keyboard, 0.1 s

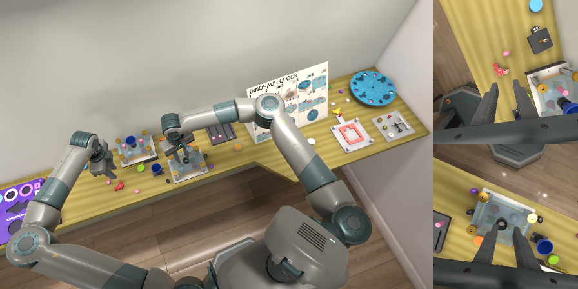R -178 1073 507, 0 100 0, -82 0 -57, 31. L -459 1053 434, 0 100 0, -16 0 99, 31. Base. Camera 2041, -3 88 47, 100 3 0

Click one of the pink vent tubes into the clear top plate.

R> d10 r1 w13 q4
